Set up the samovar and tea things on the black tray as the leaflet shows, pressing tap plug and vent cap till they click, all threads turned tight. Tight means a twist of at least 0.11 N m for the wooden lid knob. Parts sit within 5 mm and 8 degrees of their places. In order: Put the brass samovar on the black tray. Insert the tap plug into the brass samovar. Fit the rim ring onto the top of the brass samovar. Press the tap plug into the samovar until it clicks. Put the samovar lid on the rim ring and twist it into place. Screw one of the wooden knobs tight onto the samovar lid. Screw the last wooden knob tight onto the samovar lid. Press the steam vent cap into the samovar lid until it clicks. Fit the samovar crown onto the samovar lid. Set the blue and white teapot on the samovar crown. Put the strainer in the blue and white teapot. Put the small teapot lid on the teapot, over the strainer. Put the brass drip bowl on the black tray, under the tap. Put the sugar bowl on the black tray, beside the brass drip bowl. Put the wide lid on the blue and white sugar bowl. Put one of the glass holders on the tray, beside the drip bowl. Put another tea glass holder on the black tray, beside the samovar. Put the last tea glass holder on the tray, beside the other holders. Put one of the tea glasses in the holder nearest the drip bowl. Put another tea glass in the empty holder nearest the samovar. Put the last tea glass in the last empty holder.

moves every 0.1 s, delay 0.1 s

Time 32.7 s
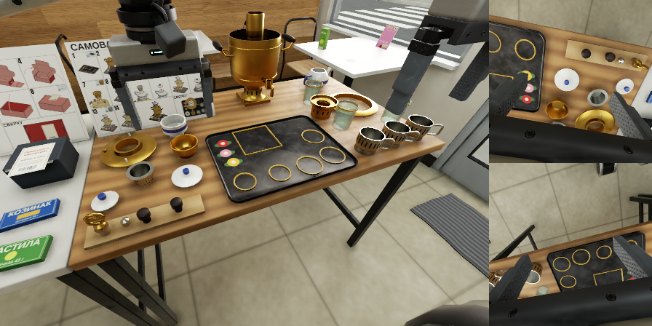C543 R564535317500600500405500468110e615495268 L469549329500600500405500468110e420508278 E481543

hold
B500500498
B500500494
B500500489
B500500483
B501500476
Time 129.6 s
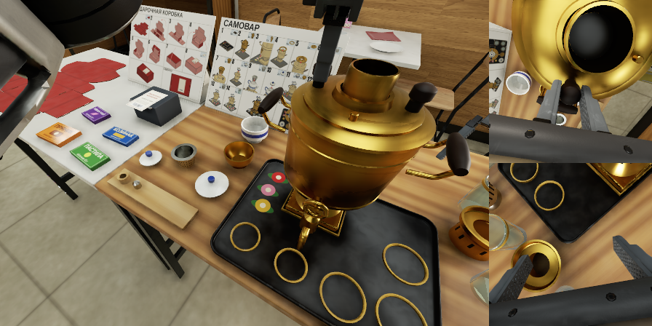C546 R607575312456587476450499587110e626534254 L529535330500600500453500412025e470499293 E500546

L500501500500561500500
L500501500500561500500
L500501500500561500500
L500501500500561500500
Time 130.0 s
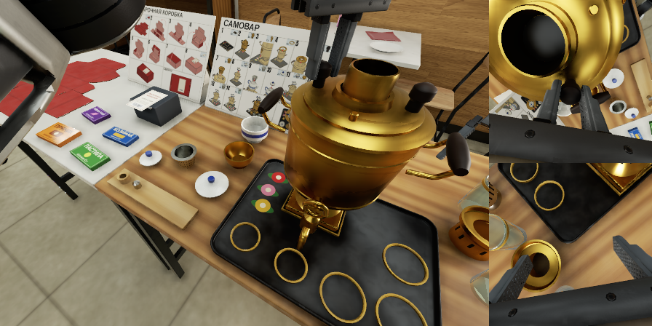C546 R607575312456587476450499587110e626534254 L529535330500600500402500482025e470500294 E500546

L501501500500559500500
L501501500500541500500
L501501500500517500500
hold
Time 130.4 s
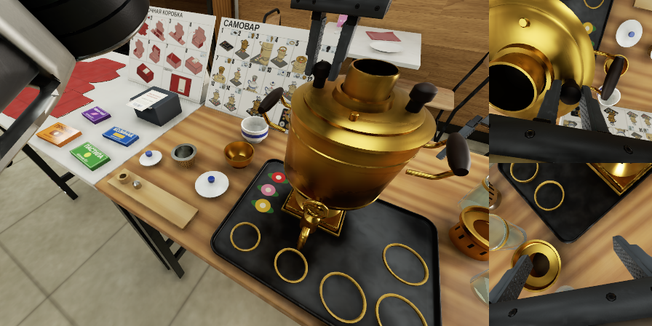C546 R607575312456587476450499587110e626534254 L529535330500600500417500556025e470501294 E500546

hold
L501501500500500500510
L501501500500500500509
hold
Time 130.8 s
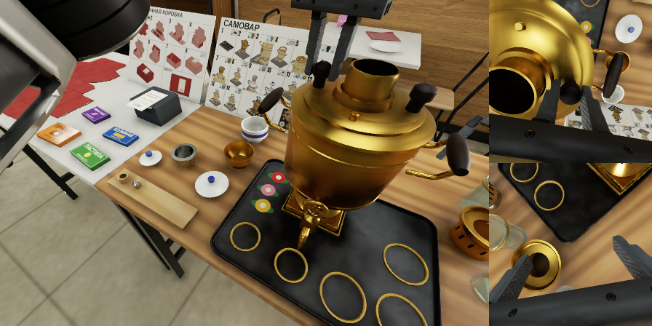C546 R607575312456587476450499587110e626534254 L530535330500600500419500559036e470501294 E500546

hold
L499499500500491500500
L499499500500468500500
L500500500500448500500
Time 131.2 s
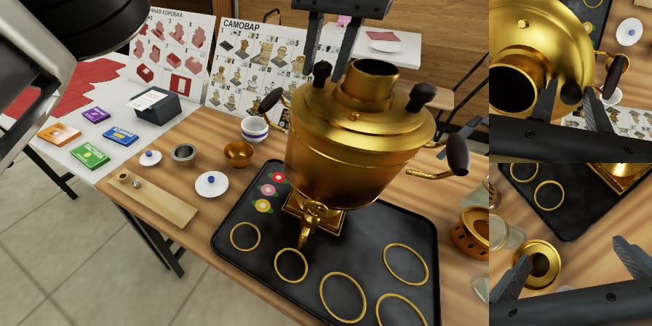C546 R607575312456587476450499587110e626534254 L529535330500600500413500550034e470501294 E500546

L500500500500440500500
L500500500500439500500
L500500500500439500500
L500500500500439500500
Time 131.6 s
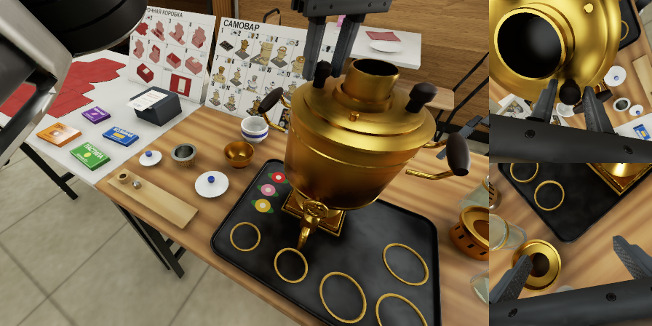C546 R607575312456587476450499587110e626534254 L529535330500600500406500466034e470501294 E500546

L500500500500439500500e500493497
L500500500500439500500
L500499500500439500500
L500500500500439500500
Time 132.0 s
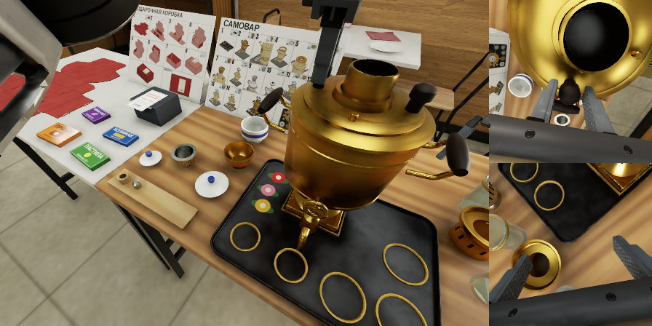C546 R607576312456587476450499587110e626534254 L529535330500600500468500405034e470498293 E500546

L500500500501440500500
L500500500501440500500
L500500500500439500500
L500500500500439500500
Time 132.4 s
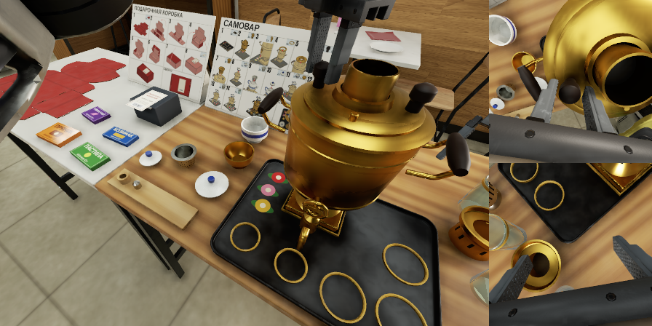C546 R607576312456587476450499587110e626534254 L529535330500600500553501415034e470497292 E500546

L500500500500439500500
L500500500500448500481
L500500500500471500500
hold
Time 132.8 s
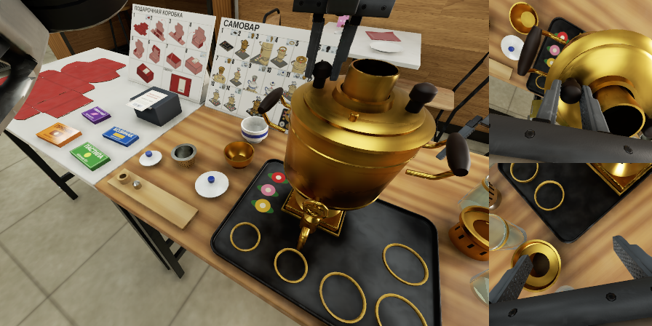C546 R607576312456587476450500587110e626534254 L529535330499600500598500478026e470496292 E500546

L500500500500499500500
L500500500500509500500
L500500500500532500500
L500500500500552500500
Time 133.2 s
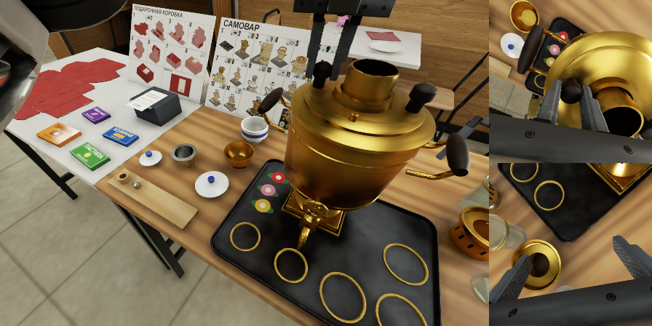C546 R607576312456587476450499587110e626534254 L529535330499600500596501471025e470496292 E500546

L500500499500560500500
L500500499500561500500
L500500500500561500500
L500500500500561500500
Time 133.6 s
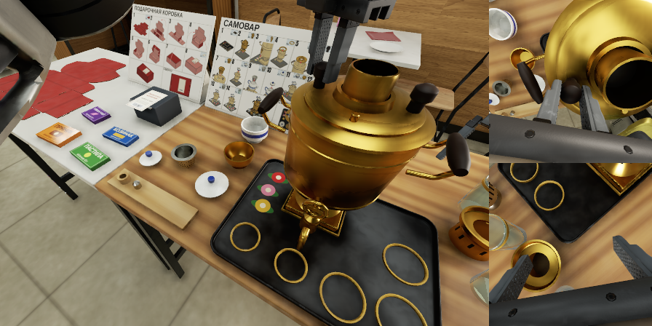C546 R607576312456587476450499587110e626534254 L529535329499600500539501408025e470497293 E500546

L500500500500561500500
L500500499500561500500
L500500499499561500500
L500500500499561500500
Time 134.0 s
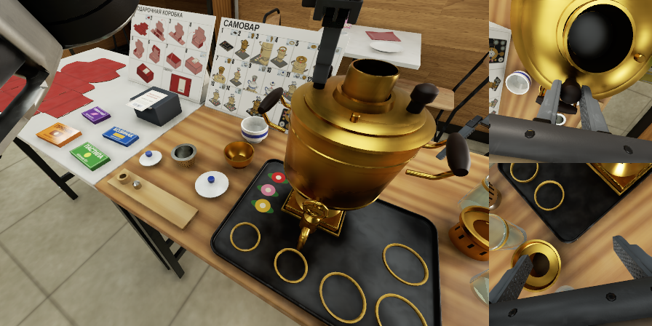C546 R607576312456587476450499587110e626534254 L529535329500600501453500412025e469499294 E500546

L500500500500561500500
L500500499500561500500
L500500499500561500500
L500500500500561500500
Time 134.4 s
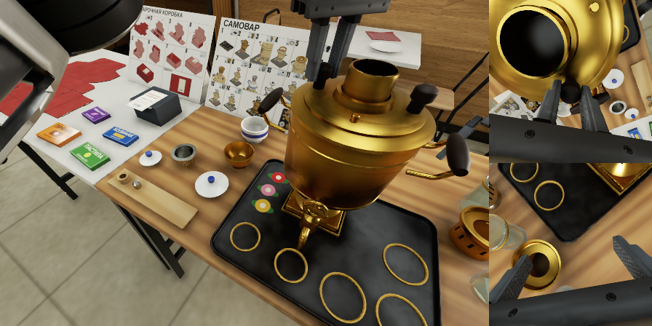C546 R607576312456587476450499587110e626534254 L529535329500600501402500481025e469500294 E500546

L500500500499561500500
L500500500500552500500
L500500499500529500500
hold
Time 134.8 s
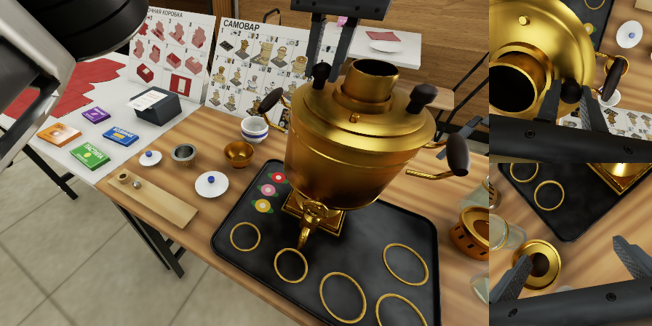C546 R607576312456587476450500587110e626534254 L529535329500600500417500556025e469502295 E500546

hold
L500500500500500500510
L500500500500500500509
hold
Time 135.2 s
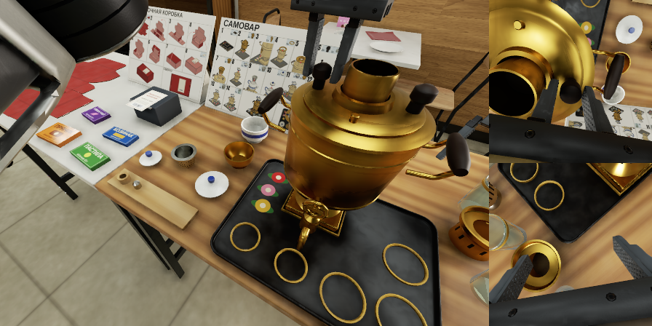C546 R607576312456587476450499587110e626534254 L529535329500600500419500559036e469502295 E500546

hold
L500500500500498500500
L500500500500480500500
L500500500500457500500
L500500500500443500500
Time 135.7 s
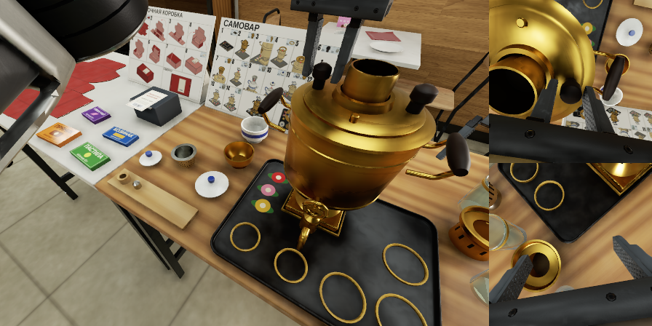C546 R607576312456587476450499587110e626534254 L529535329500600500413500549034e469502295 E500546

L500500500500439500500
L500500500500439500500e500494497
L500500500500439500500
L500499500500439500500
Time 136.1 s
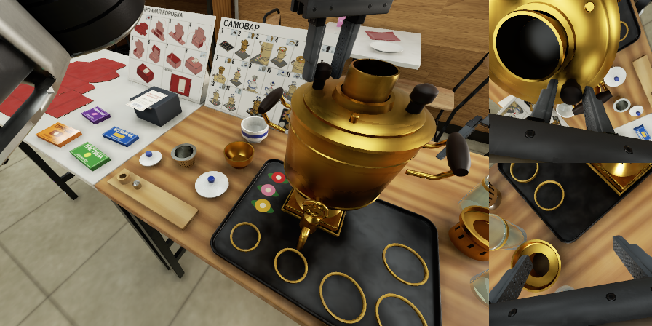C546 R607576312456587476450500587110e626534254 L529535329500600500406500466034e469500294 E500546

L500500500500439500500
L500500500500439500500
L500500500500439500500
L500500500500439500500
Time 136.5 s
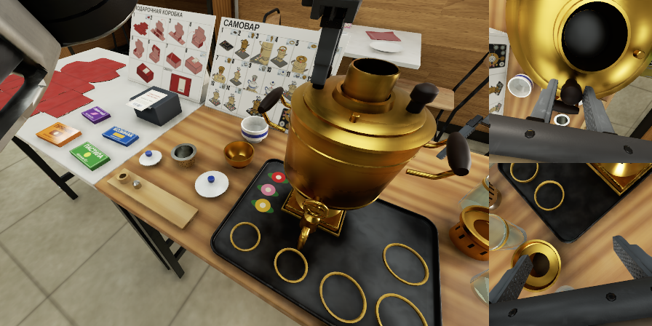C546 R607575312456587476450499587110e626534254 L529535329500600500468500405034e470498293 E500546

L500500500500439500500
L500500500500439500500
L500500500500439500500
L500500500500440501500
